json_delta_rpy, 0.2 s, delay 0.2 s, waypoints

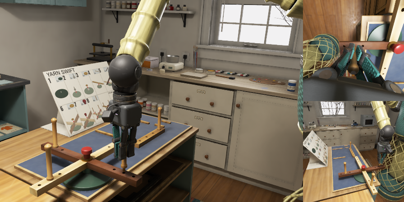R 645 143 145, -1 0 -100, 84 -55 0, 8. Base. Camera 376 867 525, 25 -93 -28, -96 -27 4

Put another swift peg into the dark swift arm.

{"arm": {"position": {"x": 0.0, "y": 0.5, "z": -5.0}, "rotation": {"roll": 0.1, "pitch": -0.7, "yaw": -0.5}, "grip": 0.00}, "base": {"forward": 0.1, "left": 0.0, "turn_left": 0.0}}
